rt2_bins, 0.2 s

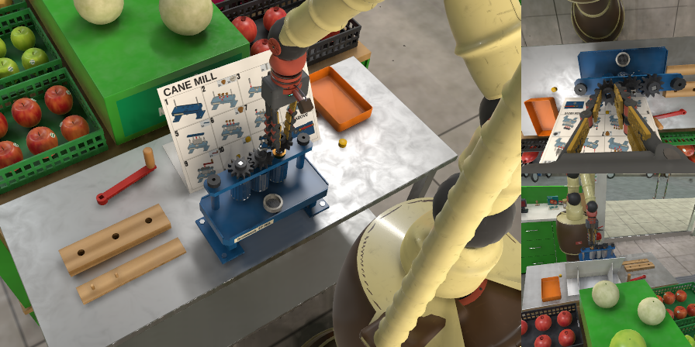R 483 59 267, 0 0 -100, 5 100 0, 26. Base. Camera -171 591 1233, 48 -36 -80, -56 -83 3

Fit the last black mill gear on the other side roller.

0 128 128 125 128 128 128 253 128 128 128
